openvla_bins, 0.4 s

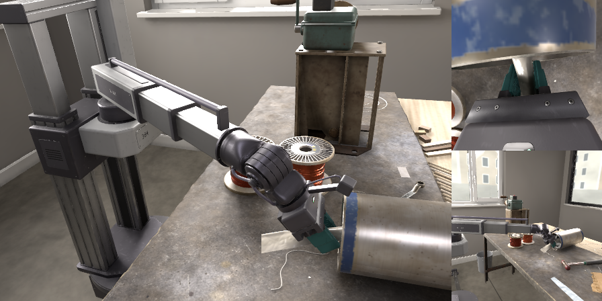R 191 164 690, 63 74 23, -26 48 -84, 25. Camera 539, -7 -87 -48

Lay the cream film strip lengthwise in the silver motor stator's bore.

138 130 125 129 127 129 68
